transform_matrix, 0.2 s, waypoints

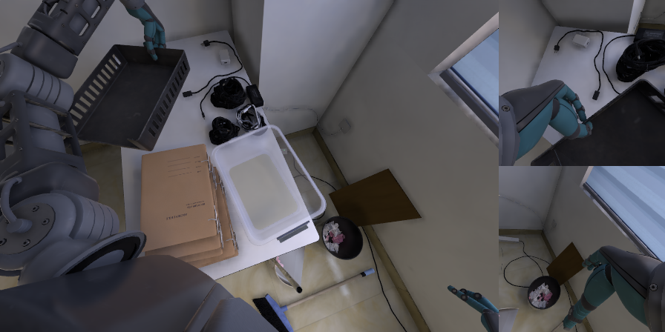R 348 -467 874, 0 0 -100, 100 0 0, 96, tips 15 -12 123, 21 106 124, 4 106 125, -13 107 122. L 462 635 976, -53 -14 -84, -76 -36 54, 0, tips 20 -32 123, 20 -43 109, 6 -35 96, -9 -32 92. Base. Head 37 69. Camera 205 34 1384, 29 22 -93, 61 -80 0
right matrix: -0.001 1.000 0.000 0.348 1.000 0.001 0.001 -0.467 0.001 0.000 -1.000 0.874; gripper: 0.096; thumb: 0.015 -0.012 0.123; index: 0.021 0.106 0.124; middle: 0.004 0.106 0.125; ring: -0.013 0.107 0.122
left matrix: 0.376 -0.759 -0.532 0.462 -0.922 -0.361 -0.136 0.635 -0.089 0.542 -0.835 0.976; gripper: 0.000; thumb: 0.020 -0.032 0.123; index: 0.020 -0.043 0.109; middle: 0.006 -0.035 0.096; ring: -0.009 -0.032 0.092
base: 0.000 0.000 0.000
head: 0.650 1.202

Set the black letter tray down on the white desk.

right matrix: 0.000 1.000 0.000 0.348 1.000 0.000 0.001 -0.466 0.001 0.000 -1.000 0.874
left matrix: 0.529 -0.678 -0.511 0.454 -0.842 -0.495 -0.215 0.692 -0.107 0.544 -0.833 0.965; thumb: 0.022 -0.064 0.109; index: 0.019 -0.030 0.100; middle: 0.005 -0.034 0.096
